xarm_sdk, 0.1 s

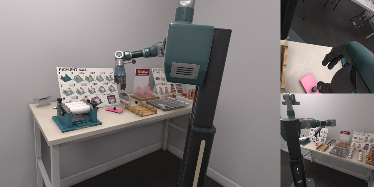R 358 -337 971, -6 -1 -100, -29 96 1, 34, tips 15 22 125, 24 71 126, 6 72 125, -10 40 66, -22 39 60. Base. Camera 128 768 1213, 9 -97 -24, -99 -12 9
arm.set_servo_cartesian([357.7, -336.9, 971.3, 179.2, -3.6, -163.3])
arm.set_gripper_position(305)
arm.move_thumb(15.1, 22.1, 124.7)
arm.move_index(24.1, 71.3, 125.8)
arm.move_middle(6.4, 71.6, 125.4)
arm.move_ring(-9.8, 40.1, 66.1)
arm.move_little(-21.5, 39.2, 59.7)
base.move(0.0, 0.0, 0.0)

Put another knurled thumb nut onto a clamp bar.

arm.set_servo_cartesian([338.5, -389.7, 971.6, 179.5, -2.8, -163.3])
arm.set_gripper_position(306)
arm.move_thumb(15.3, 22.1, 124.8)
arm.move_index(24.2, 71.2, 125.8)
arm.move_middle(6.0, 72.2, 124.9)
arm.move_ring(-9.9, 40.1, 66.0)
arm.move_little(-21.3, 39.4, 59.4)
base.move(0.1, 0.1, 0.0)
